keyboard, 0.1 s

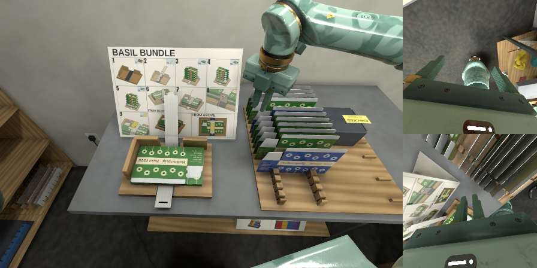R 159 337 386, 1 100 3, 77 1 -64, 13. L -630 434 12, 6 100 -4, 55 0 84, 110. Base. Head -15 50. Camera 536, 0 77 64, 100 0 0

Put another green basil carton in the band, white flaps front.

R> d20 f3 w16 k1 e9
